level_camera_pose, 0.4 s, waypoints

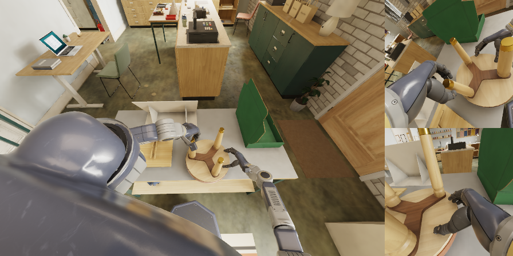R 201 756 303, -68 70 21, 16 -14 98, 86, tips 25 -3 125, 21 98 126, 4 98 125, -13 99 122, -28 99 105. L -6 571 325, 1 100 0, -66 0 -75, 33, tips 15 -23 124, 23 -70 125, 6 -70 126, -10 -40 66, -21 -39 60. Base. Head 32 54. Camera 829, -1 82 58, 100 1 0
R550689326432570521516486598086t500500500i500500500m500500500r500500500l500500500 L499643331501600500434500425033t500500500i500500500m500500500r500500500l500500500 B500500500 E500500

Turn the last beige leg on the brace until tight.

R549690325432570522516485598086t490499500i500499500r500499500 L498643331500600500497500400033m500501500
